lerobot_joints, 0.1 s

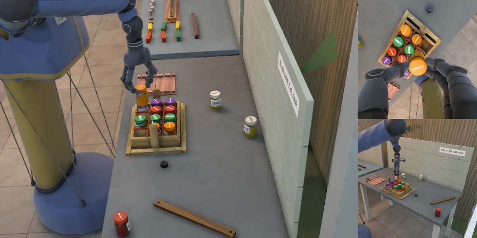R joints 130 49 -127 129 -70 16 -65, 592 -281 252, 0 1 -100, -65 -76 -1, 35, tips 0 -30 176, 15 27 177, -15 29 178. Torso joints 695. Base. Camera 1213 -1734 1185, -25 78 -58, 96 27 -6
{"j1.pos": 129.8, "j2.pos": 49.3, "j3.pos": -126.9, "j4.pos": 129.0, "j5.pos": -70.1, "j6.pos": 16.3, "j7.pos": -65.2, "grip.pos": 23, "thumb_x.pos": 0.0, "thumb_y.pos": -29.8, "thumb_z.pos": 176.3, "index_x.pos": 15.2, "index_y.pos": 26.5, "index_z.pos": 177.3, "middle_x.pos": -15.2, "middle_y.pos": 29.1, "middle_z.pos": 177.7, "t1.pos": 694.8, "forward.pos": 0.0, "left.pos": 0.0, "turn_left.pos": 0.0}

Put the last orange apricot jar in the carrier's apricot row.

{"j1.pos": 129.4, "j2.pos": 52.7, "j3.pos": -129.8, "j4.pos": 129.2, "j5.pos": -70.7, "j6.pos": 13.4, "j7.pos": -74.6, "grip.pos": 13, "thumb_x.pos": 0.0, "thumb_y.pos": -17.1, "thumb_z.pos": 172.4, "index_x.pos": 15.2, "index_y.pos": 17.2, "index_z.pos": 174.5, "middle_x.pos": -15.2, "middle_y.pos": 18.7, "middle_z.pos": 174.8, "t1.pos": 694.1, "forward.pos": -0.1, "left.pos": 0.1, "turn_left.pos": 0.0}
